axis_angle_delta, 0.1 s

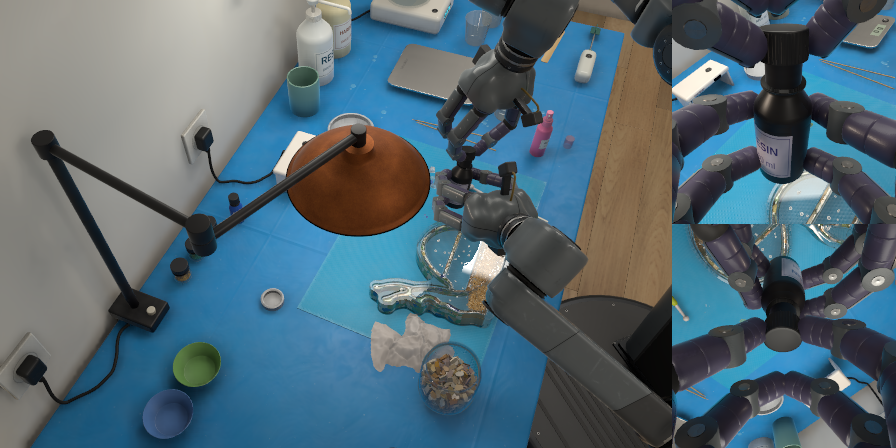R 431 -301 302, 22 -13 -97, 97 12 20, 18, tips 22 -19 175, 22 18 174, -22 6 175, -22 -6 175. L 443 -266 229, -7 -89 -45, -97 16 -17, 28, tips 22 22 175, 22 -25 176, -22 -25 175, -22 23 175. Camera 886 297 1054, -21 -56 -80, -93 38 -2

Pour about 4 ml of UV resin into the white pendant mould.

right position: -0.1 -0.2 0.6; rotation: -0.22 -0.18 -0.96 0.3; gripper: 0.3; thumb: -0.1 2.8 -1.4; index: 0.4 -4.2 -2.5; middle: 0.0 -4.2 -2.9; ring: 0.0 4.2 -2.9
left position: 0.0 0.2 0.1; rotation: -0.99 0.08 -0.10 0.6; gripper: 1.3; thumb: 0.0 -3.2 -1.7; index: 0.1 4.4 -2.3; middle: 0.1 4.2 -2.1; ring: 0.1 -4.4 -2.6
